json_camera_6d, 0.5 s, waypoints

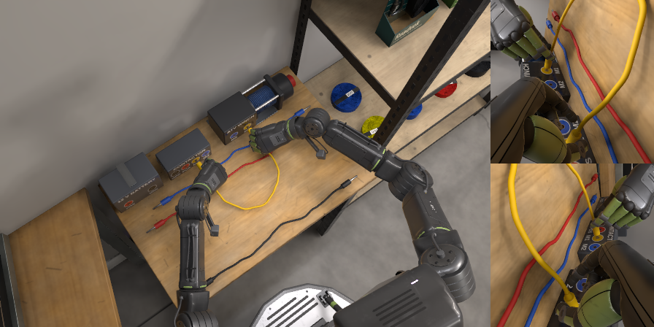R 40 -74 1483, -40 -19 90, -78 58 -23, 14, tips 15 27 124, 15 67 125, 7 44 73, -10 41 65, -21 39 60. L -114 30 1442, -38 -19 91, -81 55 -22, 13, tips 15 -27 124, 15 -67 126, 7 -42 73, -10 -40 65, -21 -39 59. Base. Camera 1408, 1 -35 -94
{"right": {"position": [0.040, -0.074, 1.483], "rotation": [0.480, 0.791, 0.378, -0.781, 0.582, -0.227], "gripper": 0.014, "thumb": [0.015, 0.027, 0.124], "index": [0.015, 0.067, 0.125], "middle": [0.007, 0.044, 0.073], "ring": [-0.010, 0.041, 0.065], "little": [-0.021, 0.039, 0.060]}, "left": {"position": [-0.114, 0.030, 1.442], "rotation": [0.458, 0.813, 0.360, -0.806, 0.551, -0.218], "gripper": 0.013, "thumb": [0.015, -0.027, 0.124], "index": [0.015, -0.067, 0.126], "middle": [0.007, -0.042, 0.073], "ring": [-0.010, -0.040, 0.065], "little": [-0.021, -0.039, 0.059]}, "base": [0.000, 0.000, 0.000]}

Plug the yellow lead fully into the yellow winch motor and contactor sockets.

{"right": {"position": [0.039, -0.074, 1.485], "rotation": [0.481, 0.792, 0.377, -0.781, 0.582, -0.227], "gripper": 0.007, "thumb": [0.014, 0.031, 0.124], "index": [0.015, 0.062, 0.125], "middle": [0.007, 0.044, 0.074], "ring": [-0.010, 0.041, 0.065], "little": [-0.021, 0.039, 0.060]}, "left": {"position": [-0.116, 0.030, 1.444], "rotation": [0.458, 0.813, 0.360, -0.805, 0.551, -0.218], "gripper": 0.006, "thumb": [0.015, -0.032, 0.124], "index": [0.015, -0.061, 0.126], "middle": [0.006, -0.043, 0.074], "ring": [-0.010, -0.040, 0.066], "little": [-0.021, -0.039, 0.059]}, "base": [0.000, 0.000, 0.000]}
